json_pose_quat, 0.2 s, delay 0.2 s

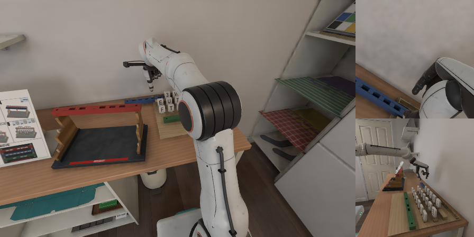R 799 115 145, 15 -1 -99, 99 -2 15, 25, tips 21 34 177, 21 99 178, 9 62 105, -14 57 94, -30 56 85. Base. Camera 23 137 549, 73 -18 -66, -23 -97 0
{"arm": {"position": [0.799, 0.115, 0.145], "rotation": [0.056, 0.714, 0.696, 0.054], "gripper": 0.025, "thumb": [0.021, 0.034, 0.177], "index": [0.021, 0.099, 0.178], "middle": [0.009, 0.062, 0.105], "ring": [-0.014, 0.057, 0.094], "little": [-0.030, 0.056, 0.085]}, "base": [0.000, 0.000, 0.000]}

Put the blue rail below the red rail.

{"arm": {"position": [0.800, 0.116, 0.110], "index": [0.021, 0.098, 0.178], "middle": [0.009, 0.062, 0.106]}}
